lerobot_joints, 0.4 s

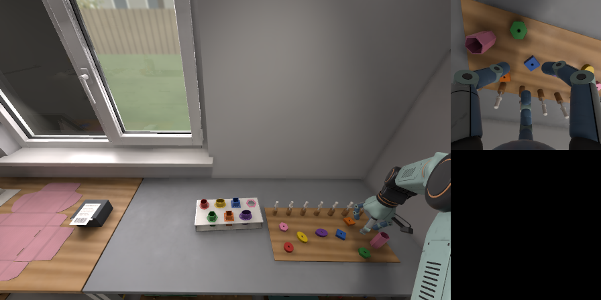R joints 36 43 84 5 49 -115, 462 -337 149, 0 2 -100, 24 97 1, 55, tips 0 -36 146, 31 18 146, -31 18 146. Torso joints 310. Base. Camera 57 213 799, 81 3 -58, 4 -100 0
{"j1.pos": 35.9, "j2.pos": 43.4, "j3.pos": 84.3, "j4.pos": 4.8, "j5.pos": 48.8, "j6.pos": -114.9, "grip.pos": 39, "thumb_x.pos": 0.0, "thumb_y.pos": -35.6, "thumb_z.pos": 146.3, "index_x.pos": 30.5, "index_y.pos": 17.5, "index_z.pos": 146.4, "middle_x.pos": -30.5, "middle_y.pos": 18.0, "middle_z.pos": 146.4, "t1.pos": 310.4, "forward.pos": 0.0, "left.pos": 0.0, "turn_left.pos": 0.0}

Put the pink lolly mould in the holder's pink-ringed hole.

{"j1.pos": 42.5, "j2.pos": 52.3, "j3.pos": 70.8, "j4.pos": 4.3, "j5.pos": 53.7, "j6.pos": -121.8, "grip.pos": 39, "thumb_x.pos": 0.0, "thumb_y.pos": -36.1, "thumb_z.pos": 146.4, "index_x.pos": 30.6, "index_y.pos": 17.7, "index_z.pos": 146.3, "middle_x.pos": -31.6, "middle_y.pos": 18.4, "middle_z.pos": 146.4, "t1.pos": 310.4, "forward.pos": -0.2, "left.pos": 0.1, "turn_left.pos": 0.0}
